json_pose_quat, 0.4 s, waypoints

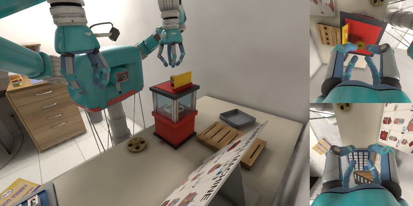R 433 -326 382, -1 0 -100, 54 -84 0, 43, tips 0 -28 123, 28 0 123, 0 28 123, -28 0 123. L 452 18 367, 1 1 -100, -72 -69 -1, 30, tips 0 22 122, 22 0 123, 0 -21 123, -22 0 122. Base. Camera 760 -479 484, -57 69 -45, 79 61 -7
{"right": {"position": [0.433, -0.326, 0.382], "rotation": [0.000, -0.960, -0.281, 0.006], "gripper": 0.043, "thumb": [0.000, -0.028, 0.123], "index": [0.028, 0.000, 0.123], "middle": [0.000, 0.028, 0.123], "ring": [-0.028, 0.000, 0.123]}, "left": {"position": [0.452, 0.018, 0.367], "rotation": [0.006, -0.920, 0.392, -0.004], "gripper": 0.030, "thumb": [0.000, 0.022, 0.122], "index": [0.022, 0.000, 0.123], "middle": [0.000, -0.021, 0.123], "ring": [-0.022, 0.000, 0.122]}, "base": [0.000, 0.000, 0.000]}

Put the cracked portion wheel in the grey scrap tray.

{"right": {"thumb": [0.000, -0.029, 0.123], "index": [0.029, 0.000, 0.123], "middle": [0.000, 0.029, 0.123], "ring": [-0.029, 0.000, 0.123]}, "left": {"position": [0.407, -0.048, 0.368], "rotation": [0.075, -0.802, 0.593, 0.001], "gripper": 0.034, "thumb": [0.000, 0.023, 0.122], "index": [0.024, 0.000, 0.123], "middle": [0.000, -0.023, 0.123], "ring": [-0.024, 0.000, 0.123]}}
